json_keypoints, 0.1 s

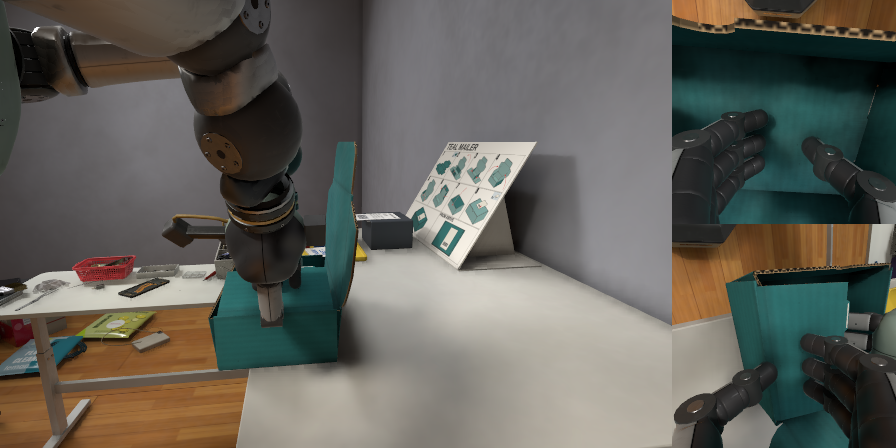R 514 -91 90, 2 57 -82, 1 82 57, 20, tips 0 -15 141, 23 23 146, 0 23 146, -23 24 147. L 519 48 21, 1 0 -100, 1 100 0, 30, tips 0 25 145, 23 -22 146, 0 -23 146, -23 -24 147. Base. Camera 538 -509 269, 12 97 -22, 99 -12 -1
{"right": {"points": [511.7, -160.2, 187.9, 514.1, -107.8, 78.0, 514.6, -74.8, 101.2], "thumb": [0.0, -14.7, 141.1], "index": [23.0, 22.8, 146.1], "middle": [0.0, 23.3, 146.5], "ring": [-23.0, 23.6, 146.7]}, "left": {"points": [517.6, 47.6, 140.7, 518.8, 73.0, 20.7, 518.2, 22.6, 20.6], "thumb": [0.0, 24.6, 145.0], "index": [23.0, -22.3, 146.4], "middle": [0.0, -23.4, 146.5], "ring": [-23.0, -23.5, 146.7]}, "base": [0.0, 0.0, 0.000]}

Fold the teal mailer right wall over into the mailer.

{"right": {"points": [512.2, -134.2, 184.8, 513.0, -119.9, 59.9, 514.3, -51.6, 90.1], "thumb": [0.0, -40.7, 145.1], "index": [23.0, 33.8, 147.1], "middle": [0.0, 34.3, 146.5], "ring": [-23.0, 31.8, 146.3]}, "left": {"points": [517.6, 48.4, 133.0, 518.7, 74.7, 13.0, 518.0, 22.2, 13.0], "thumb": [0.0, 25.5, 145.7], "index": [23.0, -26.1, 147.7], "middle": [0.0, -24.4, 147.3], "ring": [-23.0, -22.5, 146.7]}}
